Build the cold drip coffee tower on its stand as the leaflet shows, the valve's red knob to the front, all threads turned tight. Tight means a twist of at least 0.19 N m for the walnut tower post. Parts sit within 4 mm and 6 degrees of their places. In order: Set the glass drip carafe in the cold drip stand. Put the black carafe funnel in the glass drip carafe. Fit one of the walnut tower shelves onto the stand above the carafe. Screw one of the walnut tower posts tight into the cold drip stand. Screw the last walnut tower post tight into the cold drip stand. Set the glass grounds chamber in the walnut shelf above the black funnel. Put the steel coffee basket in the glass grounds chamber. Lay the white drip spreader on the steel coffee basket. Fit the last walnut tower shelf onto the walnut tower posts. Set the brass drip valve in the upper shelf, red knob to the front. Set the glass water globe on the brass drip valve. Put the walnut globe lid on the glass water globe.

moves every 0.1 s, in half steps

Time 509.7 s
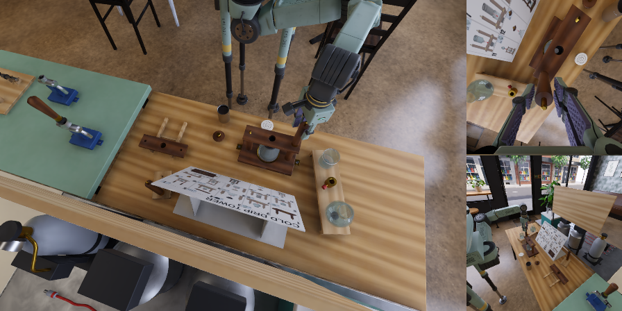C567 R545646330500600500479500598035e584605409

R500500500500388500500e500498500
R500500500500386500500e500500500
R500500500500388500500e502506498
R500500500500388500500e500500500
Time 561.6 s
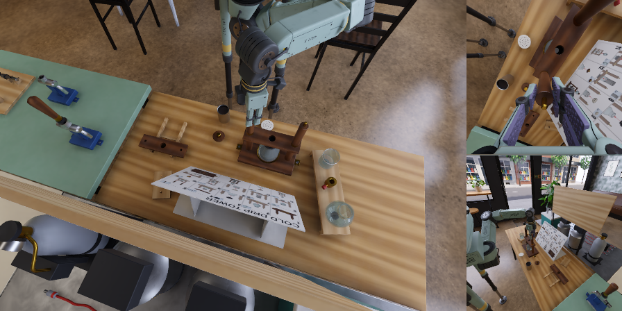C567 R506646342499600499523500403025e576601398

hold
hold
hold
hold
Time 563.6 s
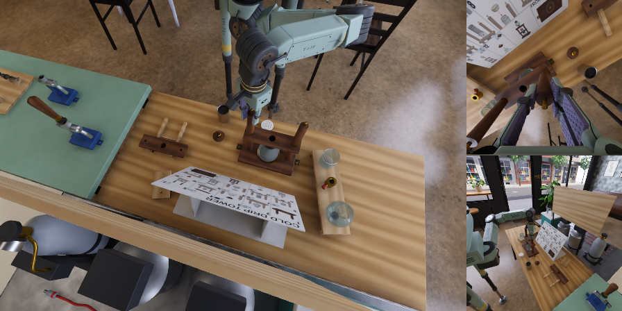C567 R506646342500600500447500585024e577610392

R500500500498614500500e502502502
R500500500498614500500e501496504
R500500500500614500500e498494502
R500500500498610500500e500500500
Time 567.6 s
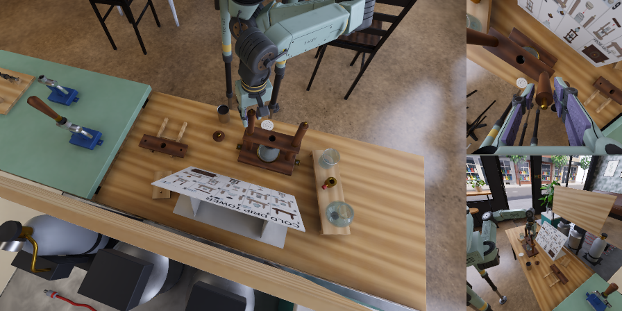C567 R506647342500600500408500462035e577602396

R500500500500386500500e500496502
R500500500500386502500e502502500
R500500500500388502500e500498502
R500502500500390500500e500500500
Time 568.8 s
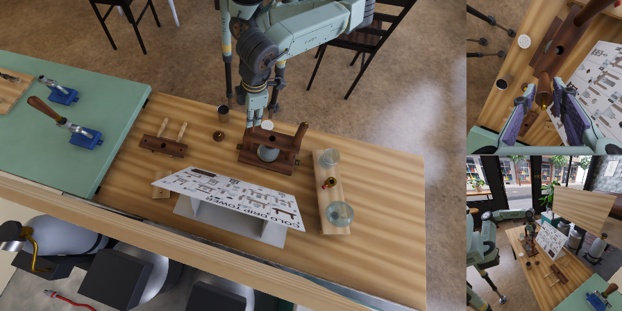C567 R506647342499600499524500403028e577602397

hold
hold
hold
hold
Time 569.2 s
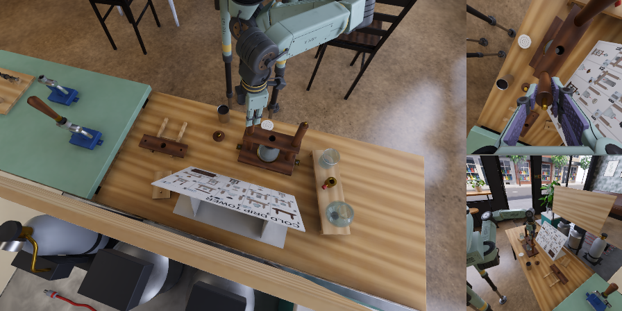C567 R506647342499600499524500403024e577602397

hold
R500500498500546498500
R500500498500590498500
R500500498500610500500
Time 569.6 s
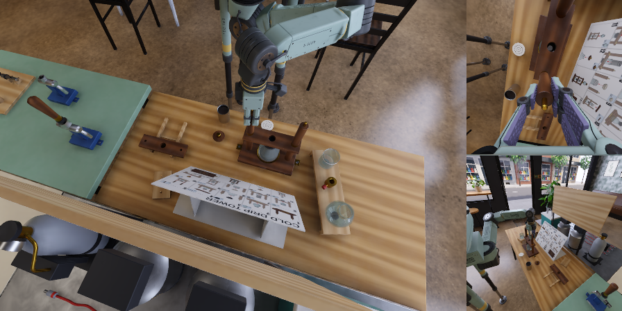C567 R506647342500600500494500400024e577605395

R500500498500614500500e503530483
R500500498500612500500e502522487
R500500498500614500500e502506498
R500500500500614500500e500500500
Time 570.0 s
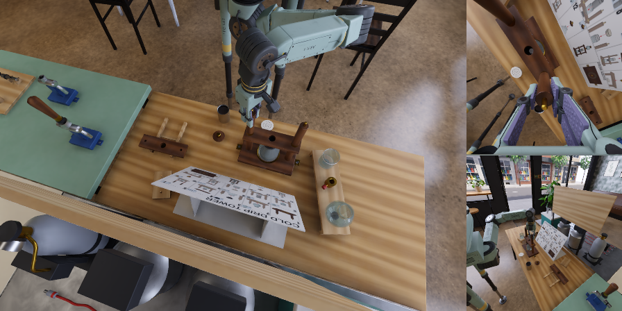C567 R506647342500600500418500443024e577610392

R500500500500614500500e500496502
R500500500500612500500e500496502
R500500500498612500500e500500500
R500500500498612500500e501496504
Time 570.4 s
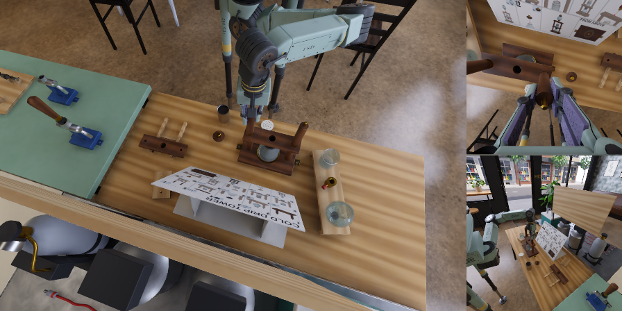C567 R506647342500600500401500510024e577610392

R500500500500612500500e500504498
R500500500500614500500e500502500
R500500500500614500500e500504498
R500500500500612500500e500498500
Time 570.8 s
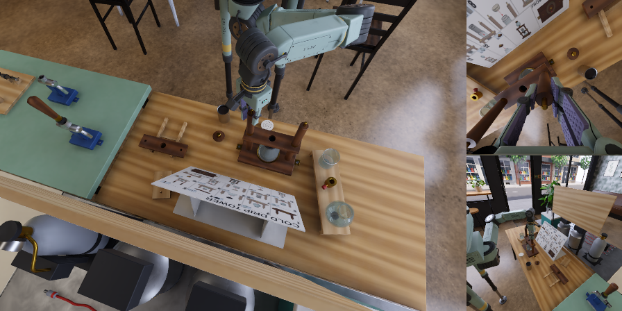C567 R506647342499600500446500584024e578610392

R500500500500614500500e500496502
R500500500500614500500e500500500
R500500500500612500500e500502500
R500500500500614500500e499506496
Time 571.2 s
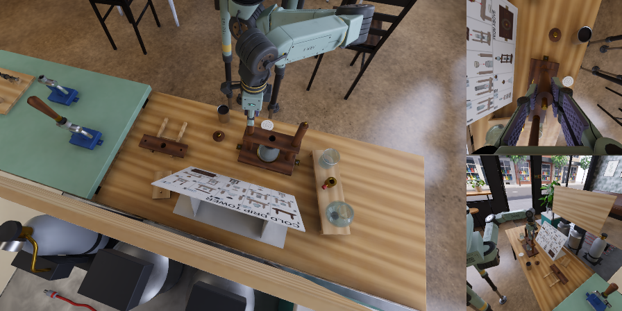C567 R506647342499600500524500597024e577610392

R500500500498612500500e500498502
R500500500498612500500e500500500
R500500500498612500500e500498502
R500500500498614500500e501496504
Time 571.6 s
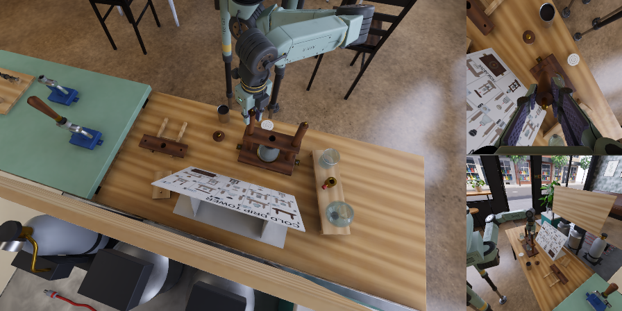C567 R506647342499600500586500551024e577610392

R502500500498614500500e500500502
R502500500500616500500e500502500
R500500500500608500500e499504496
R500500500500570498500
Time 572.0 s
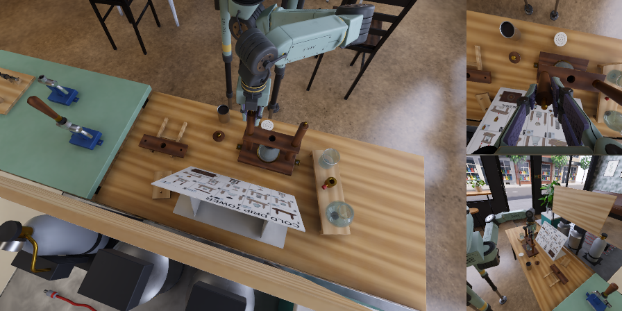C567 R506647342499600500598501478025e577610392

hold
R502500500500506500500
hold
hold
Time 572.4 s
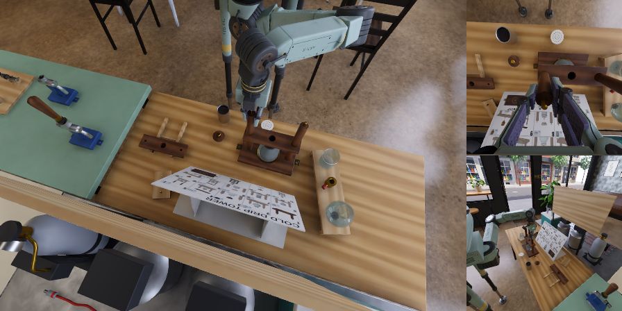C567 R506647342499600500596501473024e578611392

R500500500500538500500
R500500500500568500500e500500500
R502500500500556500500
Re499486508
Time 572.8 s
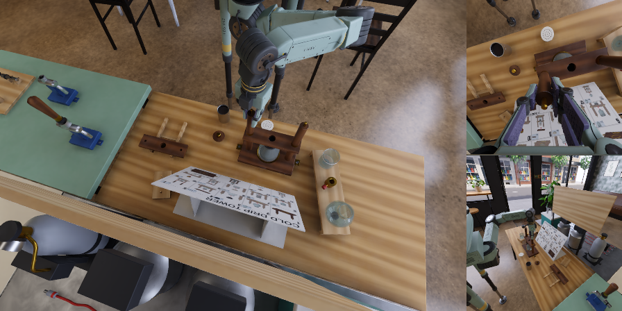C567 R506647342499600500583501444024e578611392

R502500500
hold
R502500500500500500518
hold
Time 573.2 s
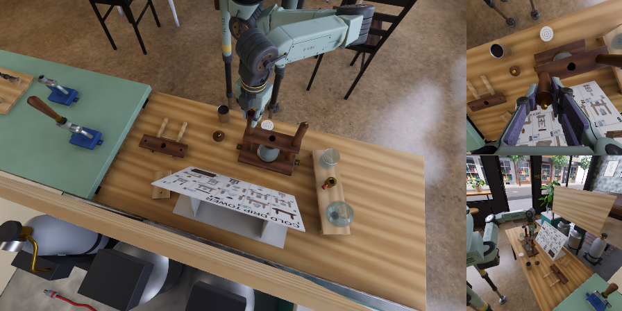C567 R506647342499600500582500443027e578610392

hold
hold
hold
hold
R498496500
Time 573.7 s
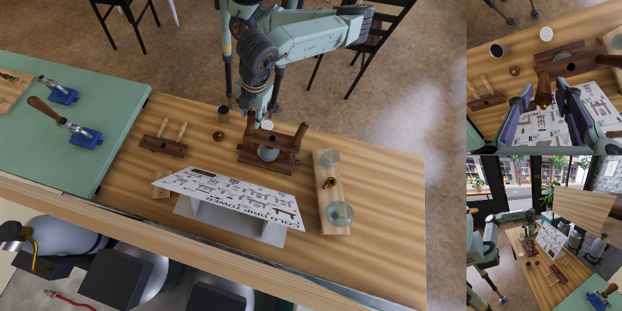C567 R507647342499600500582501443042e578610392

R498480500
R500460500
R500448500
R500442500500500500524
